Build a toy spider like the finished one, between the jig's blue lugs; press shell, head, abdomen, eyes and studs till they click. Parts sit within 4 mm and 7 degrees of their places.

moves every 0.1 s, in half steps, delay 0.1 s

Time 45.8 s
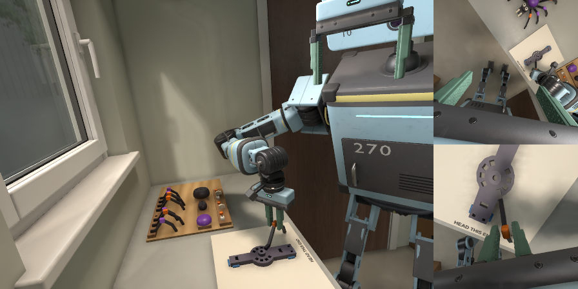C516 R532613404499600500428499569022e504565476 L559509353500600500426500567110e622490327

R493460505
R476476520500504500500
R456494536498510501500
R431500556499514503500
R412500572499518503500
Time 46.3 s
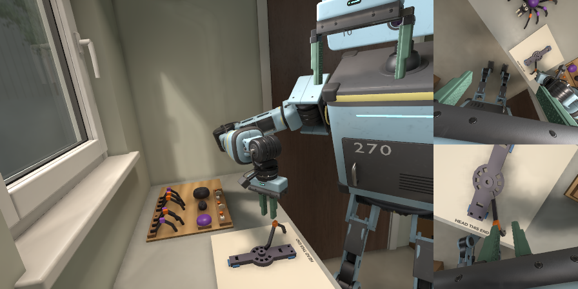C516 R525607410499600500431499572022e505556487 L559509353500600500426500567110e622490327

R401500578497520503500
R400500579497520503500
R398500582497520503500
R398500582497520503500
R400500579498520505500
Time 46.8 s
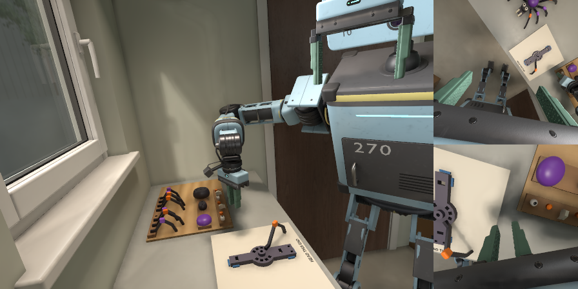C516 R497606432496600498446500584022e515537509 L559509353500600500426500567110e622490327

R400502581500520504500
R400502581500520504500
R398500582500520504503e515486516
R398500582500520504500e507498508
R398500582498520505500e501506502
